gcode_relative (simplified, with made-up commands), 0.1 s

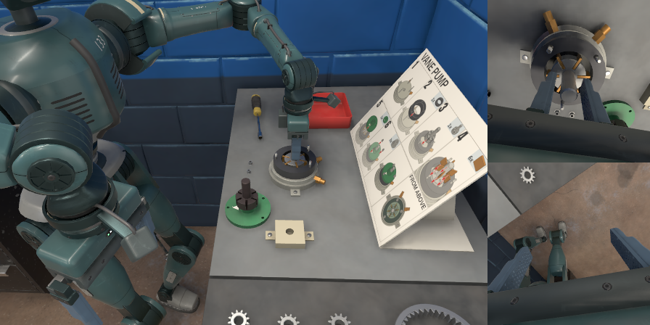R 385 -287 245, 0 0 -100, 0 -100 0, 110. L 486 227 82, 1 -1 -100, 29 -96 1, 34. Base. Camera 639 -440 636, -31 69 -66, 93 37 -6

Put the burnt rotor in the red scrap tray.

T2 G91 G1 X-0.4 Y0.0 Z7.9
